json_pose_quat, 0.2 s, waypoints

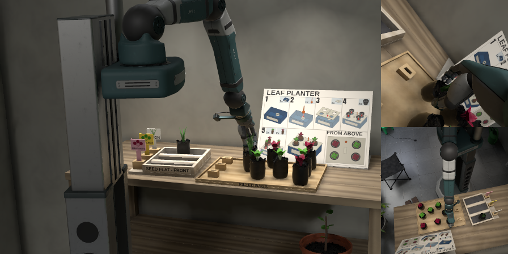R 336 536 78, 17 -5 -98, 25 97 -1, 54, tips 15 12 124, 21 80 125, 5 81 125. Base. Camera 363 -1516 634, -12 97 -22, 99 11 -4
{"arm": {"position": [0.336, 0.536, 0.078], "rotation": [0.086, 0.127, 0.988, -0.015], "gripper": 0.054, "thumb": [0.015, 0.012, 0.124], "index": [0.021, 0.080, 0.125], "middle": [0.005, 0.081, 0.125]}, "base": [0.000, 0.000, 0.000]}

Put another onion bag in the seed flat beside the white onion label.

{"arm": {"position": [0.337, 0.535, 0.065], "rotation": [0.083, 0.130, 0.988, -0.012], "gripper": 0.046, "thumb": [0.015, 0.016, 0.124], "index": [0.021, 0.075, 0.125], "middle": [0.005, 0.077, 0.125]}}
